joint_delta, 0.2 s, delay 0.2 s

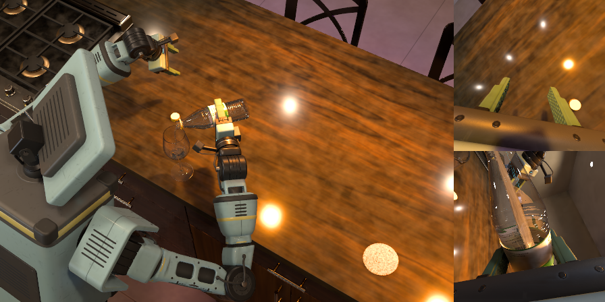R joints 46 43 -21 116 -109 31 -99, 559 -174 1145, 70 71 -1, 5 -4 100, 59. L joints 86 9 -42 72 -144 90 161, 684 89 1087, 55 -14 -83, -73 -56 -39, 66. Torso joints 476. Camera -327 -913 2600, 44 36 -82, 56 -83 -6

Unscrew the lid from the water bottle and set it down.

R501500500502496501501494 L500500500501500500500500
